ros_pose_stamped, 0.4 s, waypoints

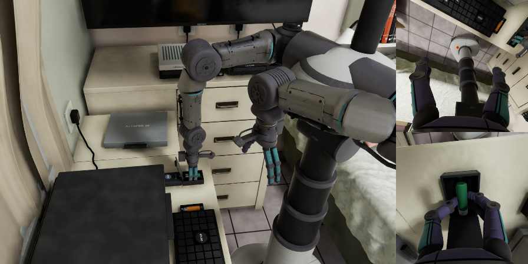R 278 -226 22, 0 0 -100, 33 94 0, 9, tips 0 -9 96, 8 11 97, -8 10 97. L 272 63 316, 0 0 -100, 0 -100 0, 83, tips 0 50 96, 8 -49 97, -8 -49 97. Camera 594 415 750, -37 -70 -61, -89 45 1
right_pose: {position: {x: 0.2784, y: -0.2260, z: 0.0224}, orientation: {x: 0.168, y: 0.986, z: 0.000, w: 0.002}}
right_gripper: {position: 0.0087}
right_thumb: {thumb_x: 0.0000, thumb_y: -0.0095, thumb_z: 0.0955}
right_index: {index_x: 0.0076, index_y: 0.0106, index_z: 0.0966}
right_middle: {middle_x: -0.0076, middle_y: 0.0104, middle_z: 0.0966}
left_pose: {position: {x: 0.2723, y: 0.0635, z: 0.3165}, orientation: {x: 1.000, y: 0.000, z: -0.001, w: 0.000}}
left_gripper: {position: 0.0832}
left_thumb: {thumb_x: 0.0000, thumb_y: 0.0500, thumb_z: 0.0960}
left_index: {index_x: 0.0076, index_y: -0.0493, index_z: 0.0967}
left_middle: {middle_x: -0.0076, middle_y: -0.0493, middle_z: 0.0967}

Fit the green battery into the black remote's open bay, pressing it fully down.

right_pose: {position: {x: 0.2787, y: -0.2261, z: 0.0299}, orientation: {x: 0.168, y: 0.986, z: 0.000, w: 0.002}}
right_gripper: {position: 0.0121}
right_thumb: {thumb_x: 0.0000, thumb_y: -0.0120, thumb_z: 0.0958}
right_index: {index_x: 0.0076, index_y: 0.0127, index_z: 0.0968}
right_middle: {middle_x: -0.0076, middle_y: 0.0126, middle_z: 0.0969}
left_pose: {position: {x: 0.2728, y: 0.0633, z: 0.3165}, orientation: {x: 1.000, y: 0.000, z: -0.001, w: 0.000}}
